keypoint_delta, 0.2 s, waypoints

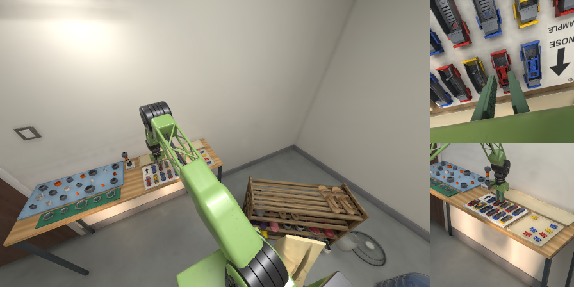R -469 901 863, 0 100 0, -90 0 -44, 23. Base. Camera 930, 0 61 79, 100 0 0

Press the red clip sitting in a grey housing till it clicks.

R508501503
